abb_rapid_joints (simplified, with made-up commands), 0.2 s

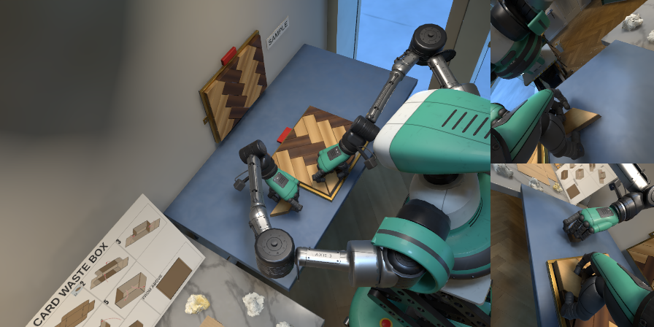R joints 129 46 -108 138 69 -54 56, 402 -8 822, -2 -1 -100, 69 72 -2, 23, tips 17 21 107, 17 72 107, 6 45 63, -10 43 56, -22 42 51. L joints 112 34 -97 85 123 -109 -125, 481 140 811, 0 0 -100, 100 -1 0, 29, tips 16 -16 107, 16 -77 107, 6 -44 74, -10 -40 66, -21 -39 60. Torso joints 114. Base. Camera 62 665 1990, 43 -41 -81, -81 -57 -14
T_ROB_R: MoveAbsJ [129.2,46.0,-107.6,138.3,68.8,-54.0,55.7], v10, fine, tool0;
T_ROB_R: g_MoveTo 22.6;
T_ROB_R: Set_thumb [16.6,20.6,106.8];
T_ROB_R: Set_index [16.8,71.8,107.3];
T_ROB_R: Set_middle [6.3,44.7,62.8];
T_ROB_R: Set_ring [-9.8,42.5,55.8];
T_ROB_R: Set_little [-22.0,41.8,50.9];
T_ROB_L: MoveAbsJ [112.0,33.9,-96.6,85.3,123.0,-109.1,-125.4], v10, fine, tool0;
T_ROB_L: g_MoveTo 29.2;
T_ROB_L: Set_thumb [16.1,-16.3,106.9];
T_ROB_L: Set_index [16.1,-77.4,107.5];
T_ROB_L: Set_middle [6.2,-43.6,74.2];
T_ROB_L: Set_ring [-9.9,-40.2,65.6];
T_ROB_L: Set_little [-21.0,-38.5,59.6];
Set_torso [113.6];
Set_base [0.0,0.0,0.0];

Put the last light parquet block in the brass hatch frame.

T_ROB_R: g_MoveTo 7.7;
T_ROB_R: Set_thumb [16.6,29.6,103.8];
T_ROB_R: Set_index [17.8,62.8,104.3];
T_ROB_R: Set_ring [-9.8,42.7,55.5];
T_ROB_R: Set_little [-21.6,41.4,51.3];
T_ROB_L: MoveAbsJ [112.0,33.9,-96.6,85.2,123.0,-109.1,-125.5], v10, fine, tool0;
T_ROB_L: g_MoveTo 25.0;
T_ROB_L: Set_thumb [16.1,-21.3,105.9];
T_ROB_L: Set_index [16.1,-72.4,107.5];
T_ROB_L: Set_middle [6.2,-43.7,73.5];
T_ROB_L: Set_ring [-10.0,-40.2,65.6];
T_ROB_L: Set_little [-21.4,-38.6,58.9];
Set_base [0.0,-0.1,0.0];
